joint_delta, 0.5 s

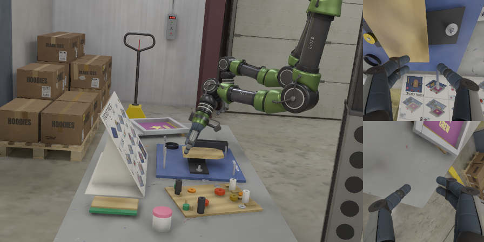R joints 24 7 91 0 -108 0, 522 -415 140, 46 -21 -86, 79 -35 51, 52, tips 0 -35 145, 12 34 146, -12 34 147. L joints -21 -1 91 -37 -93 -55, 493 143 95, 32 -7 -94, -13 98 -11, 56, tips 0 37 146, 12 -36 146, -12 -37 147. Torso joints 835. Base. Camera 101 1660 587, 26 -93 -24, -95 -29 8

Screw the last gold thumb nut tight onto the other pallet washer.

R500500500500500500501t500500500i500500500m500501500 L626479529657386772501t500500500i500500500m500499499 B500500500
